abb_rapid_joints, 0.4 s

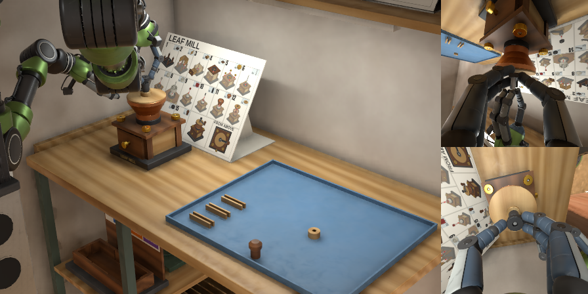R joints -50 50 59 -30 -87 -129, 557 272 238, -5 0 -100, -99 9 5, 24, tips 0 -21 145, 12 20 146, -12 20 146. L joints 38 -11 125 38 -62 -152, 496 326 198, 59 -57 -57, 70 71 0, 4, tips 0 13 145, 12 -8 146, -12 -9 146. Torso joints 713. Base. Camera -564 -1135 880, 64 64 -44, 70 -72 -3
T_ROB_R: MoveAbsJ [-50.1,50.4,59.4,-29.9,-87.1,-129.1], vmax, fine, tool0;
T_ROB_R: g_MoveTo 24.0;
T_ROB_R: Set_thumb [0.0,-21.0,144.8];
T_ROB_R: Set_index [11.5,20.3,146.2];
T_ROB_R: Set_middle [-11.5,19.8,146.5];
T_ROB_L: MoveAbsJ [37.8,-10.6,125.1,37.5,-61.6,-152.2], vmax, fine, tool0;
T_ROB_L: g_MoveTo 4.4;
T_ROB_L: Set_thumb [0.0,12.9,144.9];
T_ROB_L: Set_index [11.5,-7.8,146.4];
T_ROB_L: Set_middle [-11.5,-9.4,145.5];
Set_torso [713.0];
Set_base [0.0,0.0,0.0];

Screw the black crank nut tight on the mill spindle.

T_ROB_R: MoveAbsJ [-48.2,46.2,66.9,-15.5,-78.2,-156.5], vmax, fine, tool0;
T_ROB_R: g_MoveTo 2.1;
T_ROB_R: Set_thumb [0.0,-5.8,138.8];
T_ROB_R: Set_index [11.5,7.1,142.1];
T_ROB_R: Set_middle [-11.5,6.3,141.8];
T_ROB_L: MoveAbsJ [37.8,-10.6,125.0,37.4,-61.5,-152.3], vmax, fine, tool0;
T_ROB_L: g_MoveTo 0.0;
T_ROB_L: Set_thumb [0.0,8.0,143.0];
T_ROB_L: Set_index [11.5,-3.5,144.4];
T_ROB_L: Set_middle [-11.5,-6.3,144.7];
Set_base [0.0,-0.1,0.0];
